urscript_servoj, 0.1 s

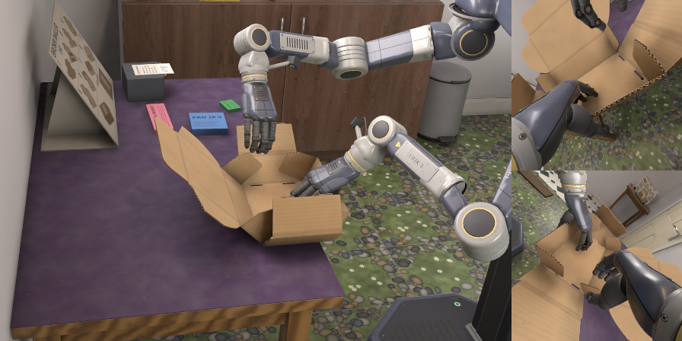R joints 18 74 -49 43 83 -92 -78, 615 -115 114, 7 0 -100, -9 100 -1, 36, tips 15 21 124, 21 72 126, 4 72 125, -12 73 122, -27 75 110. L joints 24 51 -84 99 16 -80 71, 500 9 13, 5 -10 -99, -100 -1 -5, 74, tips 16 -14 127, 21 -95 126, 4 -110 123, -12 -99 121, -28 -98 106. Torso joints 498. Base. Camera 968 1250 876, -21 -83 -51, -98 21 7
servoj([0.3101, 1.2892, -0.8506, 0.7496, 1.4560, -1.6084, -1.3557]) # right
rq_move(159) # right
set_thumb([0.015, 0.021, 0.124]) # right
set_index([0.021, 0.072, 0.126]) # right
set_middle([0.004, 0.072, 0.125]) # right
set_ring([-0.012, 0.073, 0.122]) # right
set_little([-0.027, 0.075, 0.110]) # right
servoj([0.4245, 0.8879, -1.4660, 1.7239, 0.2836, -1.4029, 1.2366]) # left
rq_move(59) # left
set_thumb([0.016, -0.014, 0.127]) # left
set_index([0.021, -0.095, 0.126]) # left
set_middle([0.004, -0.110, 0.123]) # left
set_ring([-0.012, -0.099, 0.121]) # left
set_little([-0.028, -0.098, 0.106]) # left
set_torso([0.498])
set_base([0.000, 0.000, 0.0000])

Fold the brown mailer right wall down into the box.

servoj([0.3060, 1.2916, -0.8500, 0.7405, 1.4552, -1.6051, -1.3561]) # right
servoj([0.4189, 0.8829, -1.4591, 1.6997, 0.3313, -1.4038, 1.2215]) # left
rq_move(91) # left
set_thumb([0.016, -0.009, 0.126]) # left
set_index([0.021, -0.092, 0.127]) # left
set_middle([0.004, -0.099, 0.125]) # left
set_ring([-0.013, -0.096, 0.121]) # left
set_little([-0.028, -0.097, 0.106]) # left
